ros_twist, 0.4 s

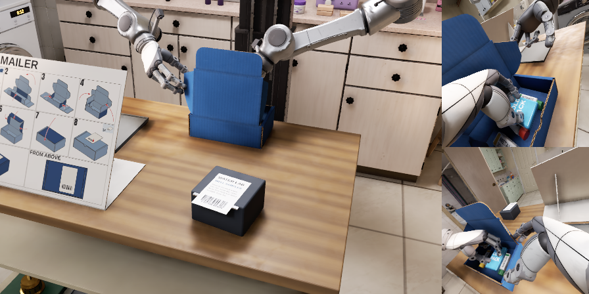R 565 -90 935, -13 81 -57, 99 10 -8, 76, tips 11 5 134, 26 98 136, 6 96 135, -11 43 71. L 572 41 863, -2 -17 -99, -75 66 -10, 29, tips 15 -28 134, 25 -73 135, 7 -73 135, -10 -43 71. Base. Camera 1654 340 1410, -82 -24 -51, -29 96 1

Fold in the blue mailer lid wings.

right_twist: {linear: {x: -0.038, y: 0.063, z: 0.000}, angular: {x: -0.01, y: 0.00, z: -0.21}}
right_gripper: {position: 0.074}
right_thumb: {thumb_x: 0.000, thumb_y: 0.000, thumb_z: 0.000}
right_index: {index_x: 0.000, index_y: -0.005, index_z: 0.000}
right_middle: {middle_x: 0.000, middle_y: 0.000, middle_z: 0.000}
right_ring: {ring_x: 0.000, ring_y: 0.000, ring_z: 0.000}
left_twist: {linear: {x: 0.000, y: 0.000, z: 0.000}, angular: {x: 0.00, y: 0.00, z: 0.00}}
left_gripper: {position: 0.039}
left_thumb: {thumb_x: 0.000, thumb_y: 0.000, thumb_z: 0.000}
left_index: {index_x: 0.000, index_y: 0.000, index_z: 0.000}
left_middle: {middle_x: 0.000, middle_y: 0.000, middle_z: 0.000}
left_ring: {ring_x: 0.000, ring_y: 0.000, ring_z: 0.000}
cmd_vel: {linear: {x: 0.000, y: 0.000}, angular: {z: 0.000}}
